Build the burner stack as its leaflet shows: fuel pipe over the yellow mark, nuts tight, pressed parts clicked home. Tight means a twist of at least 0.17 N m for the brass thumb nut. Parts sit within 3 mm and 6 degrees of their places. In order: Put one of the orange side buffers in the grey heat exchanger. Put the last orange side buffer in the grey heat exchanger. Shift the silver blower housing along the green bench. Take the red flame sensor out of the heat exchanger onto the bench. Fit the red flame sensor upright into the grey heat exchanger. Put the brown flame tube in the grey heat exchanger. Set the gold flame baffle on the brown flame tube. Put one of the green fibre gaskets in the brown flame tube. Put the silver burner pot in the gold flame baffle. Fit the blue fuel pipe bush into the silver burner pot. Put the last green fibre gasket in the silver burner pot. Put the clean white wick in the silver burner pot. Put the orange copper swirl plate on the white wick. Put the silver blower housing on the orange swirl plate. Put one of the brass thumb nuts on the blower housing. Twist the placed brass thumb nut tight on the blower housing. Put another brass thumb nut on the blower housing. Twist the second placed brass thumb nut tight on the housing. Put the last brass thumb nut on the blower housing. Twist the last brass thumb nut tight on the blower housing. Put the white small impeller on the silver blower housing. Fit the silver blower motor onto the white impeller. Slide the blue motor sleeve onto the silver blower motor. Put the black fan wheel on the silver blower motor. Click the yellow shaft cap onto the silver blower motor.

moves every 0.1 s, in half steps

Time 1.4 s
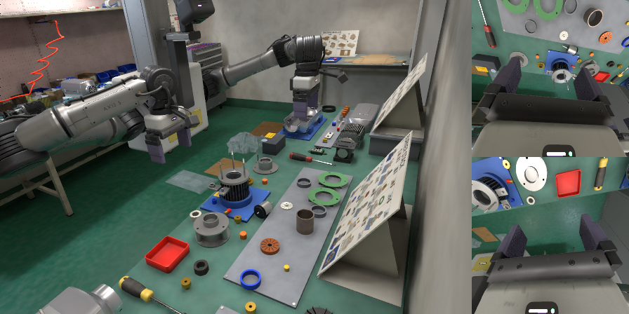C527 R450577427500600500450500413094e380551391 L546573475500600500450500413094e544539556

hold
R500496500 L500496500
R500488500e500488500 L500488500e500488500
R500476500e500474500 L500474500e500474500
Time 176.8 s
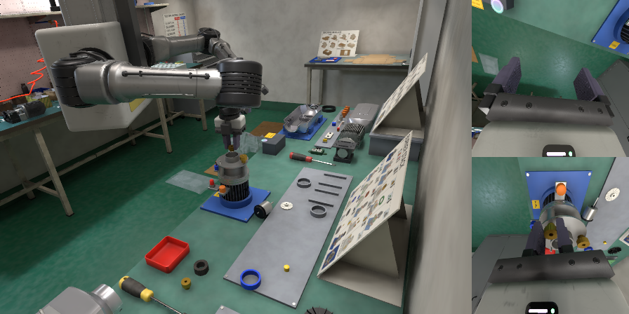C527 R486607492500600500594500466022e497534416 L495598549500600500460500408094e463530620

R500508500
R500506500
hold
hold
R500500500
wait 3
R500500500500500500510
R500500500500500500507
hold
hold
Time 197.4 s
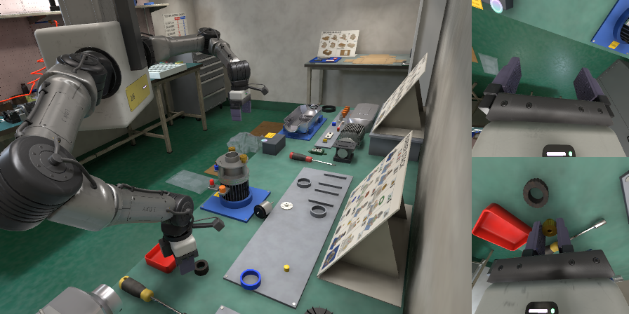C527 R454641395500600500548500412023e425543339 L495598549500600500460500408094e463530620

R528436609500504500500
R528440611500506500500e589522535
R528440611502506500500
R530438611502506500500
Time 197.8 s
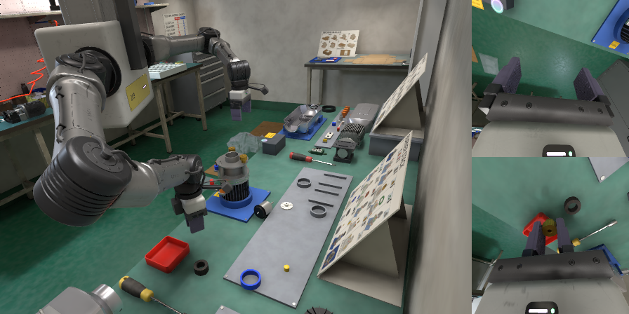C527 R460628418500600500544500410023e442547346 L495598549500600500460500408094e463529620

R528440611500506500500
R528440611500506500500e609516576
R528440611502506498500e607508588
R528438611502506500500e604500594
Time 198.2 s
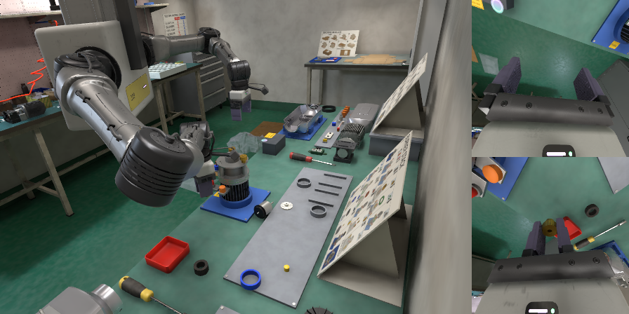C527 R466615440501600500540500408023e464551361 L496598549500600500460500408094e463529620

R528438611500506500500
R528440609500506500500
R526446605502506500500
R521460593502506500500
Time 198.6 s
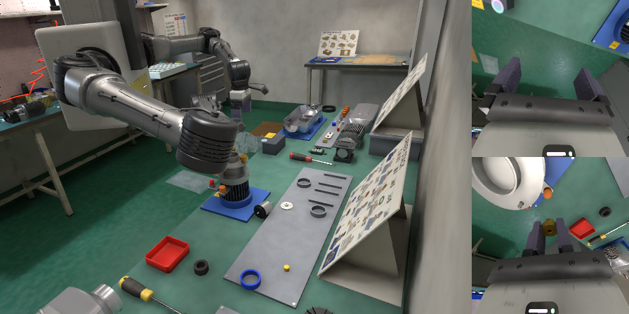C527 R471603463501600500536500407023e482550382 L496598549500600500460500408094e463530620

R519478575
R512502544500502498500
R505520516
R500520500
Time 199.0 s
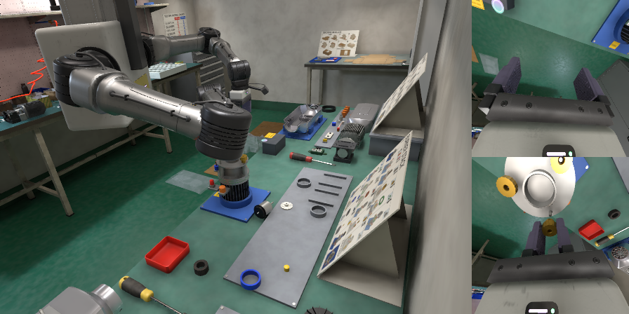C527 R474602473501600500534500406023e487551393 L496598549500600500460500408094e463530620

hold
R500502500
hold
hold
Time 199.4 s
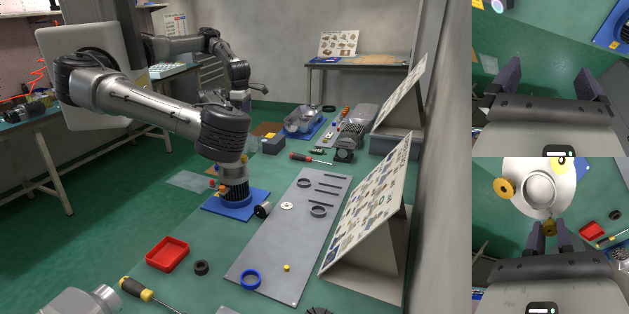C527 R474603473502600500534500406023e487552393 L496598549500600500460500408094e463530620

hold
R500502500
R502504500500500502500
R502508498
R502510498
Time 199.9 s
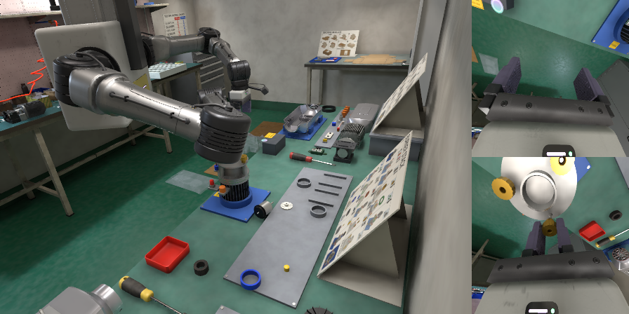C527 R474604473501600500534500406023e487552393 L496598549500600500460500408094e463530620

R500510500
R498508500e502496502
R500508500e500500500
R500508500e500502500
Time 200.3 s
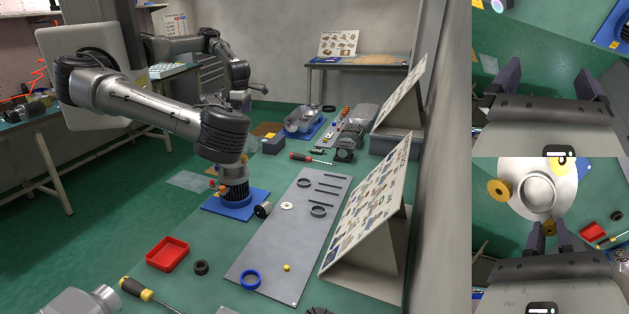C527 R474606473501600500534500406023e486553393 L496598549500600500460500408094e463530620

R500510500
R500508500
R500508500
R500510500
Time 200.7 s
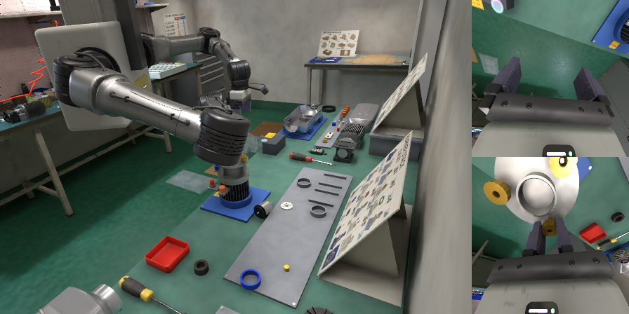C527 R474608473501600500534500406022e486554393 L496598549500600500460500408094e463530620

R500508500
hold
hold
R500502500500500500510
R500502500500500500507
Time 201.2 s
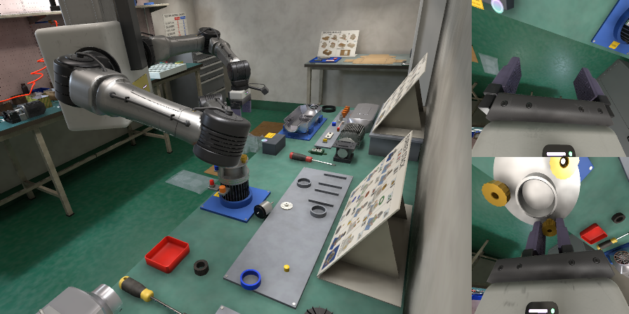C527 R474608473501600501534500406022e486554393 L496598549500600500460500408094e463530620

hold
hold
R498500498500496500500
R496498496500488500500
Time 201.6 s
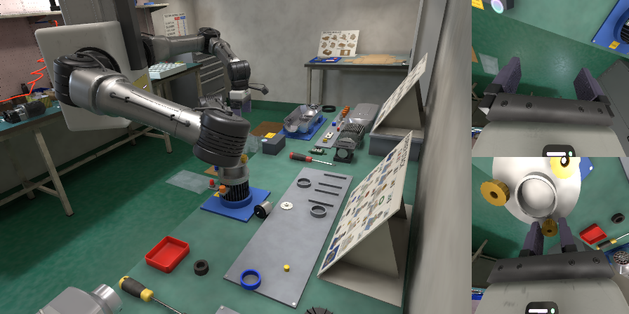C527 R474609473501600500536500407029e486554393 L496598549500600500460500408094e463530620

R494496496500482500500
R492498496500480502500
R492500496498482502500
R494500496498486500500
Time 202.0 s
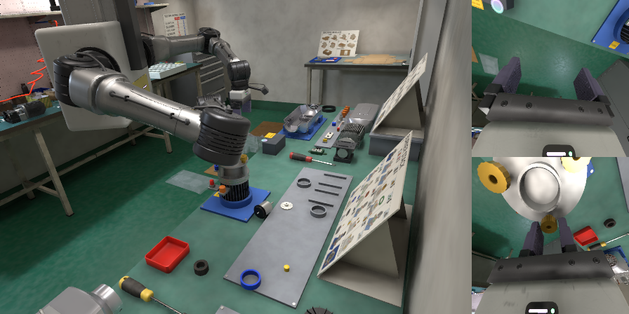C527 R472608472500600500548500412029e486553392 L496598549500600500460500408094e463530620

R492498496500492500497
R482500495
R482500491
R493500486
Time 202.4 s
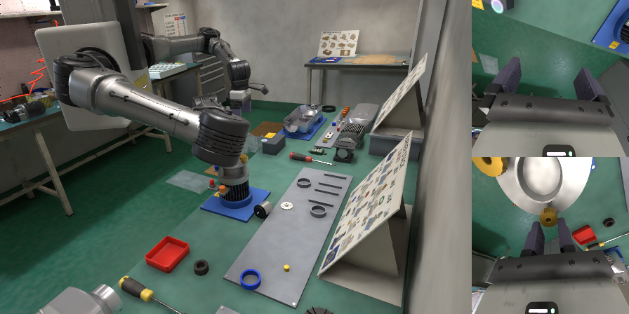C527 R469608471500600500550500413026e486554391 L495598549500600500460500408094e463530620

R516500495
R538500513
R539500525
R525500523
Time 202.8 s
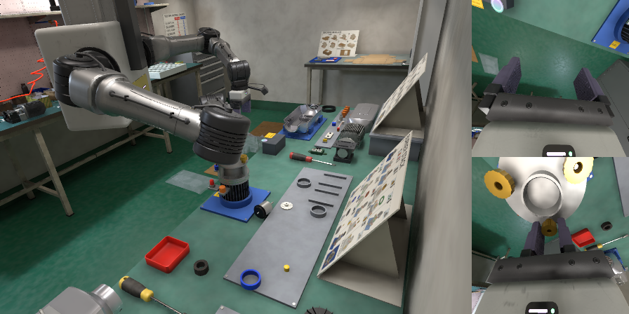C527 R475608473500600500550500413026e486553392 L495598549500600500460500408094e463530620

R492500506
R462500487
R457500476
R475500479
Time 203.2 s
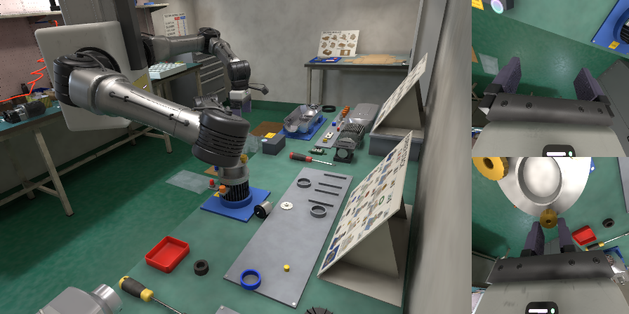C527 R469608471500600500550500413026e486554392 L495598549500600500460500408094e463530620

R510500494e500488492
R540500513
R541500525
R523500521
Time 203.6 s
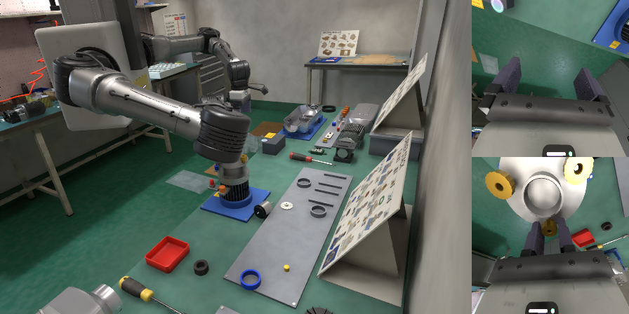C527 R475608473499600500550500413026e487552393 L495598549500600500460500408094e463530620

R492498506
R462500487
R457500478
R475502479
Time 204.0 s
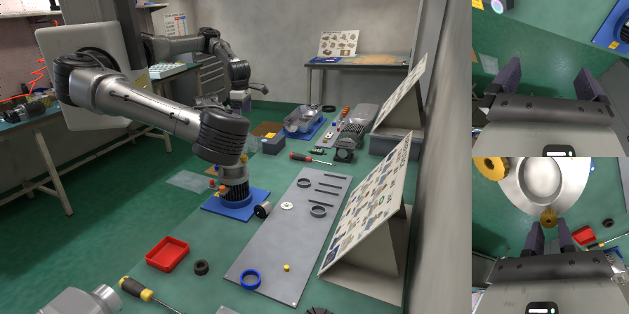C527 R469608471500600500550500413026e486553392 L495598549500600500460500408094e463530620

R510502494
R540500513
R539498525
R523498521
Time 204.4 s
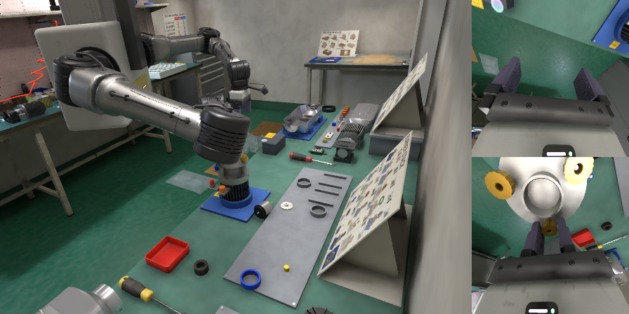C527 R475608473500600500550500413026e486553393 L495598549500600500460500408094e463530620

R492498506
R462500487
R457500478
R475500479
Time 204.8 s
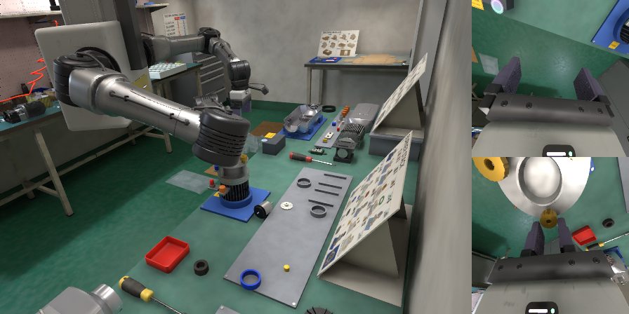C527 R470608471500600500550500413026e486554392 L495598549500600500460500408094e463530620

R508500494
R538500513e508486510
R539500525
R523500521
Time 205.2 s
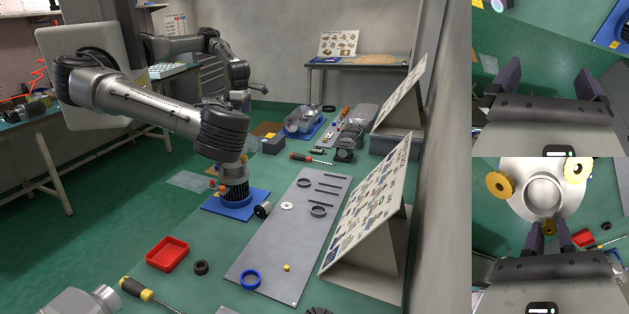C527 R475608474500600500550500413026e487552393 L496598549500600500460500408094e463529620

R492500506
R462500487
R457500476
R473500479
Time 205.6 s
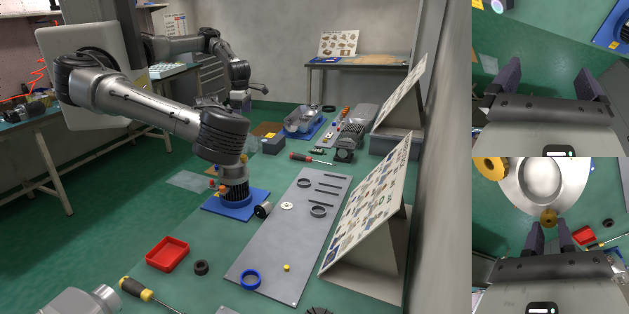C527 R470608471500600500550500413026e486553392 L495598549500600500460500408094e463529620

R510500494
R540500513
R541500525
R523500521
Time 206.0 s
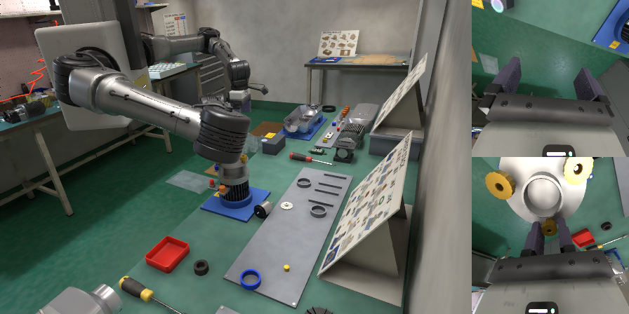C527 R475608474500600500550500413026e487552393 L495598549500600500460500408094e463529620

R492500506
R460500487
R457500476
R473500479
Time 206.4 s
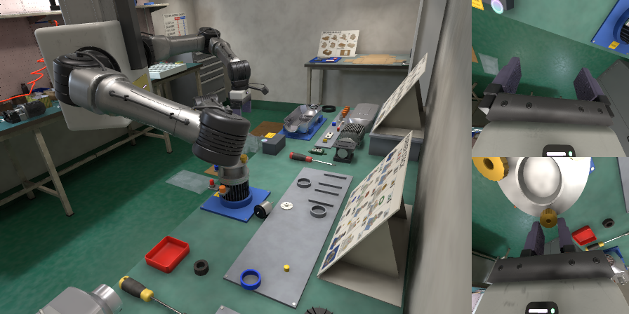C527 R470608471500600500550500413026e486553392 L495598549500600500460500408094e463529620

R510500494
R540500513
R541500525
R523500521e513492524
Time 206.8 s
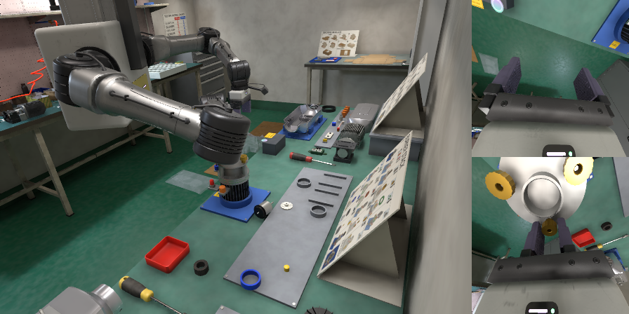C527 R475608474500600500550500413026e486553392 L495598549500600500460500408094e463529620

R498498506
R478500491
R475500485
hold
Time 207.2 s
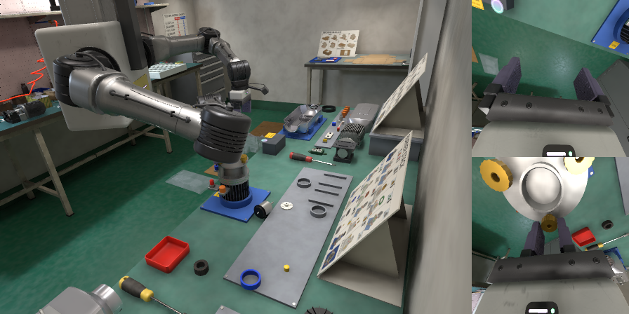C527 R472608472500600500550500413026e487552392 L496598549500600500460500408094e463530620

R496500496
R500500500
hold
R494500498
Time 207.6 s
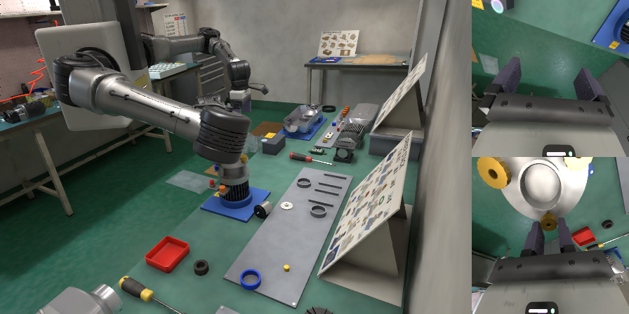C527 R472608472500600500550500413026e486552392 L496598549500600500460500408094e463530620

R482500497
R482500493
R492500488
R514502495
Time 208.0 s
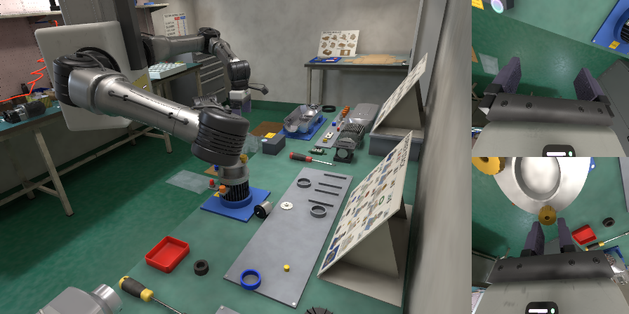C527 R470608470500600500550500413026e486553391 L495598549500600500460500408094e463530620

R538500513
R541500525
R525500521
R492498506
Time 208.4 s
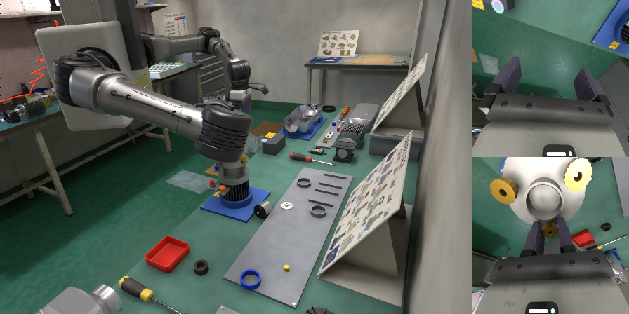C527 R475608474500600500550500413026e487552393 L496598549500600500460500408094e463530620

R460500487
R459500477
R475500479
R510500494
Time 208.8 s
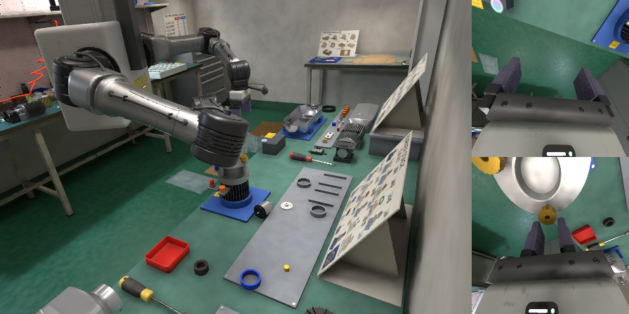C527 R470608470500600500550500413026e486553391 L495598549500600500460500408094e463530620

R540500513
R539500525
R523500521
R492500506e506494512
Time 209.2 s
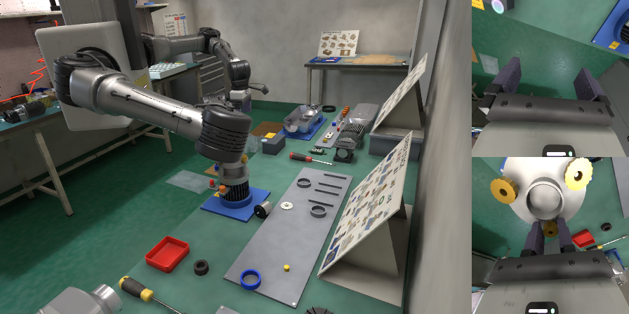C527 R475608474500600500550500413026e487553393 L496598549500600500460500408094e463530620

R462500487e498498494
R457500476e489504480
R475500479
R510500494
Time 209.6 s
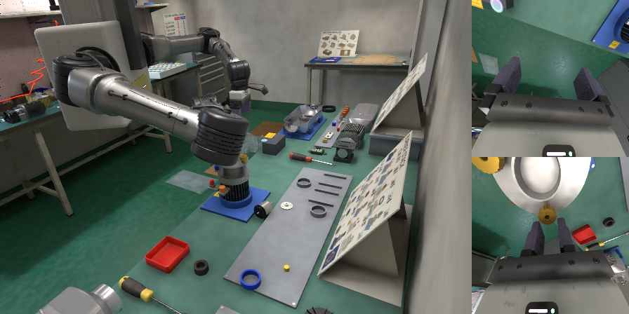C527 R470608470500600500550500413026e486553391 L495598549500600500460500408094e463529620

R540500513
R539500525
R523500521
R492498506
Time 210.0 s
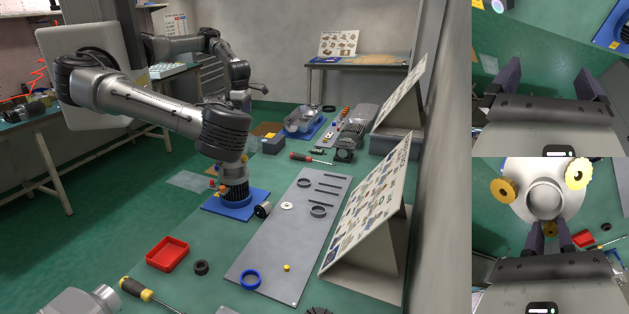C527 R475608474500600500550500413027e487552394 L496598549500600500460500408094e463530620

R462500487
R457500478
R475500479
R508500494
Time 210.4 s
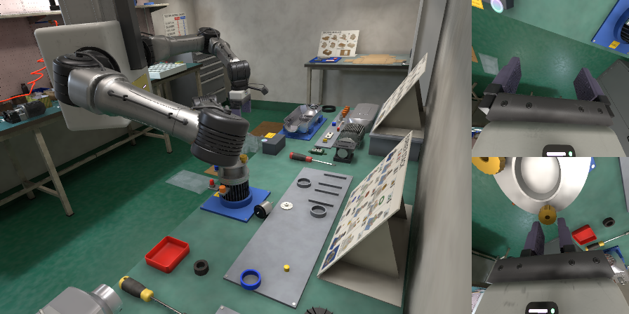C527 R470608470500600500550500413026e486553391 L495598549500600500460500408094e463529620

R538500513
R539500525
R523500521
R492500506
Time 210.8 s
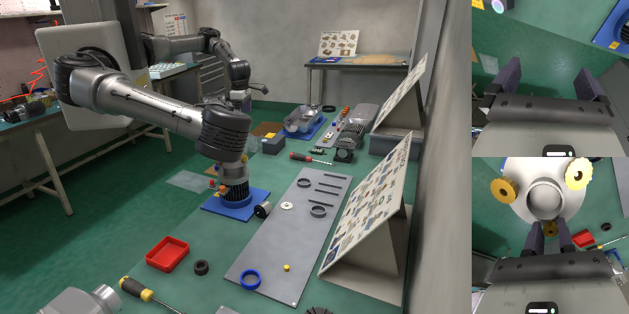C527 R475608474500600500550500413027e487552394 L496598549500600500460500408094e463530620

R462500487
R457500478e493498482
R473500479e493494480
R508500494
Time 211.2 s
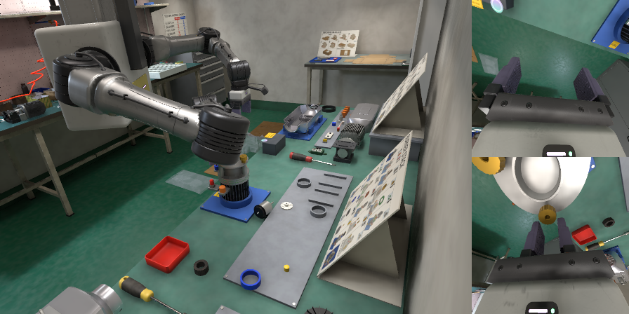C527 R470608470500600500550500413026e486552391 L495598549500600500460500408094e463530620

R538500513
R541500525
R523500521
R492500506
